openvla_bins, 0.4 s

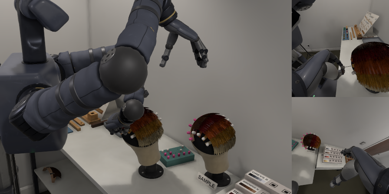R 108 -102 920, -3 93 36, 98 -4 20, 96, tips 15 -12 123, 21 106 124, 4 106 125, -13 107 122, -28 104 102. L -93 140 1240, 16 68 71, 86 25 -44, 0, tips 15 -36 124, 16 -58 125, 6 -45 63, -10 -43 56, -22 -42 51. Base. Camera 849, 3 -93 -36

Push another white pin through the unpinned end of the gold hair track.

128 128 128 128 128 128 255 128 128 128 128 128 128 128 128 128 128 128 128 128 128 128 131 129 132 126 130 128 0 128 128 128 128 128 128 128 128 128 128 128 128 128 128 128 128 128 128
